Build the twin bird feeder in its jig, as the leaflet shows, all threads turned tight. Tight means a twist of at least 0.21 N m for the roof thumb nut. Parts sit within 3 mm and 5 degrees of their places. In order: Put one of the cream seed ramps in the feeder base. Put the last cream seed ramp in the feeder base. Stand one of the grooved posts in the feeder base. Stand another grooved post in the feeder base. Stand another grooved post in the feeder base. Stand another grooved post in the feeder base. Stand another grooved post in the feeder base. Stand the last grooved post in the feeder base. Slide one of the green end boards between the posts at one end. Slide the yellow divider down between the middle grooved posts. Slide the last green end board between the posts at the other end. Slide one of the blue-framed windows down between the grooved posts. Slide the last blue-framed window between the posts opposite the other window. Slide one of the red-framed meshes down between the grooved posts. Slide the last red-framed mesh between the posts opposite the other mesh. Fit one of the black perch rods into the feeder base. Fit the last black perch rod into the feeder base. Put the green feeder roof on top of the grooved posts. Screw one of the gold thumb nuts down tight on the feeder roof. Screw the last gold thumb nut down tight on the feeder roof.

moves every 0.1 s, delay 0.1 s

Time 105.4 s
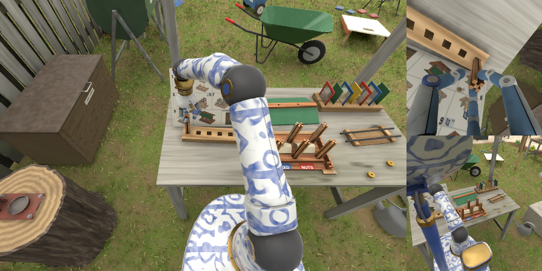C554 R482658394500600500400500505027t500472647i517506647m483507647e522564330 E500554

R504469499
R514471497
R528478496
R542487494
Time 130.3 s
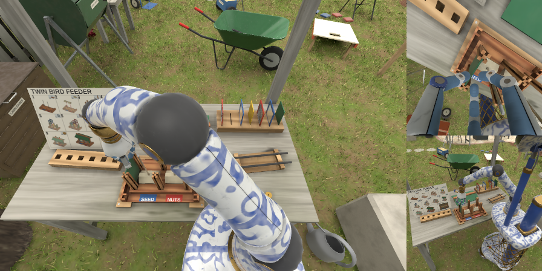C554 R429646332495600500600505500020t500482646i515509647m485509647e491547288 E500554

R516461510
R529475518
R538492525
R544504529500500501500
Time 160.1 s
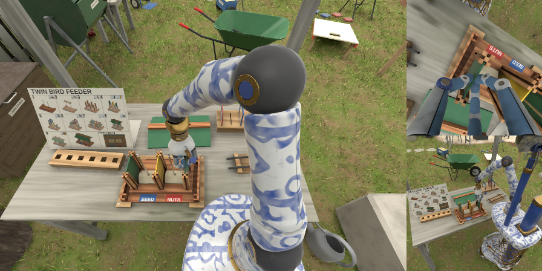C554 R482657332505598480400505500001t500490647i506505645m495505646e523540304 E500554

Rt500499500i501500500m499501500
Rt500499499i501501499m498501499
Rt500498499i502501499m498501499
Rt500497500m497501500
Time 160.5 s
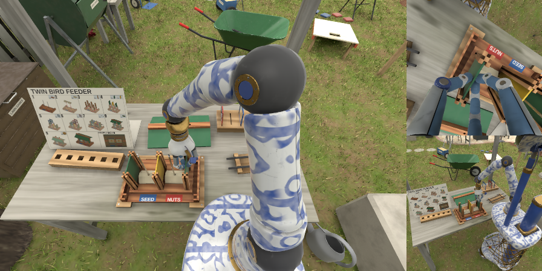C554 R482658332505598480400505500006t500488646i508506646m493507646e523540304 E500554

Rt500497500i502501500m498501500
Ri502501501m497501501
Ri503501501m496501501
hold
Ri502500501
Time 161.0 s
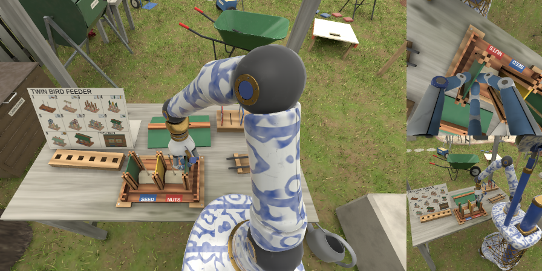C554 R482658332505598480400505500012t500484646i511508646m490508646e523540304 E500554

hold
Ri501500500
Ri501500500
R500497500t500498500i503501500m497501500
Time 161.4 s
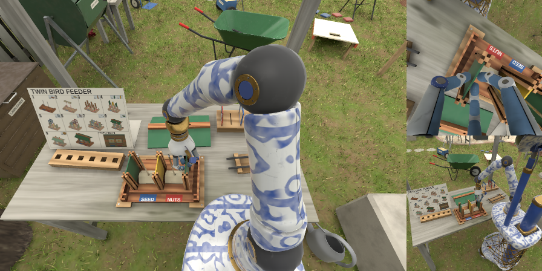C554 R482658332505598480400505500014t500484646i513508646m487508647e523540304 E500554

R500490500
R502480501
R504470505
R510472513501500500500
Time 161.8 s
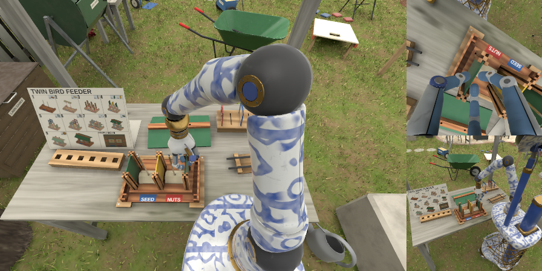C554 R483653332505598480400505500019t500483646i515509646m485509647e524538301 E500554

R519485524502500500500
R527496535502500500500
R534502543502500500500
R538505549503500501500
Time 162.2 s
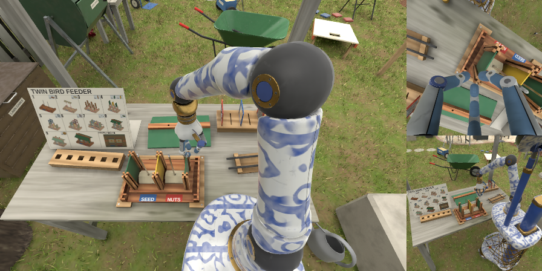C554 R490645342504598483400505501020t500482646i515509646m485509647e528537300 E500554

R540506551504500501500
R541505552505500500500
R541505552505500500500
R541506551504500500500
